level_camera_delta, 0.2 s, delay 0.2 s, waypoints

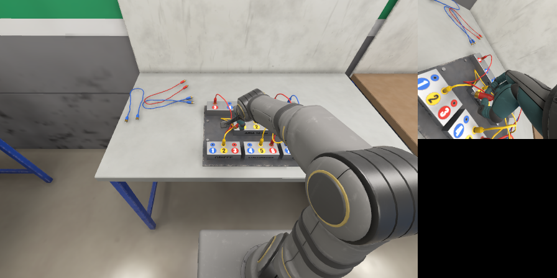R 111 493 480, 14 99 4, -12 -2 99, 3, tips 13 27 90, 15 47 92, 5 37 53. Base. Head 0 50. Camera 652, 0 77 64, 100 0 0

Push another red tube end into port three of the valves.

R500507502508493462497t502512494i502490493m500500500 B500500500
